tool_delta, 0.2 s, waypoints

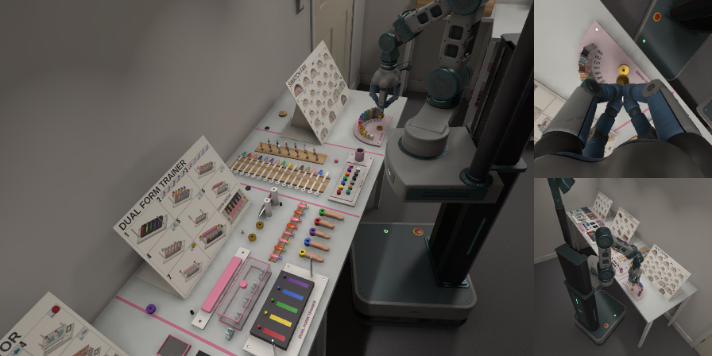R 389 808 1259, 0 100 0, -43 0 -90, 0, tips 0 -10 157, 10 0 157, 0 10 157, -10 0 157. Base. Camera 1721, -7 68 73, 99 10 0

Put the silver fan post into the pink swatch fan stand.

R500500500500500500499t500508496i488499494m501487493r511499494 B500500500
